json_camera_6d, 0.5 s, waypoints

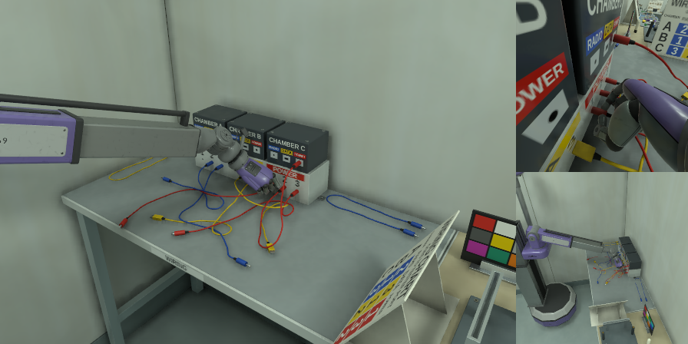R 35 50 1288, 26 56 79, 80 34 -50, 0, tips 15 37 103, 19 58 104, 7 33 71, -8 29 64, -17 31 57. Base. Camera 1423, -2 -89 -46
{"arm": {"position": [0.035, 0.050, 1.288], "rotation": [0.548, -0.755, 0.360, 0.796, 0.338, -0.502], "gripper": 0.000, "thumb": [0.015, 0.037, 0.103], "index": [0.019, 0.058, 0.104], "middle": [0.007, 0.033, 0.071], "ring": [-0.008, 0.029, 0.064], "little": [-0.017, 0.031, 0.057]}, "base": [0.000, 0.000, 0.000]}

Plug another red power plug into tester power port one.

{"arm": {"position": [0.034, 0.050, 1.288], "rotation": [0.545, -0.756, 0.362, 0.799, 0.336, -0.498], "gripper": 0.000, "thumb": [0.016, 0.036, 0.103], "index": [0.018, 0.058, 0.104], "middle": [0.007, 0.033, 0.072], "ring": [-0.009, 0.029, 0.064], "little": [-0.017, 0.031, 0.056]}, "base": [0.000, 0.000, 0.000]}
